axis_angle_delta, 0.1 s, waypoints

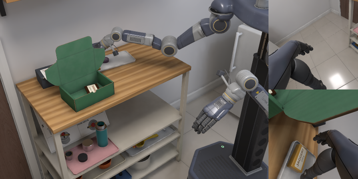R 677 -576 68, 10 -42 -90, 99 -2 12, 96, tips 15 -10 124, 21 103 125, 3 104 126, -12 105 121, -28 102 103. L 429 221 136, 7 -22 -97, -99 -15 -3, 96, tips 15 12 123, 21 -106 124, 4 -106 125, -13 -107 122, -28 -104 102. Base. Camera 1066 1001 994, -31 -75 -58, -92 40 -2

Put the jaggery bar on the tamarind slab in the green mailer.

right position: -0.1 -0.1 -0.6; rotation: -0.20 -0.41 0.89 0.6; thumb: 0.0 0.0 0.0; index: 0.0 0.0 0.0; middle: 0.0 0.0 0.0; ring: 0.0 -0.1 0.0; little: 0.0 0.0 0.0
left position: 0.0 0.1 0.0; rotation: -0.34 -0.94 0.02 0.1
base: 0.0 0.0 0.0
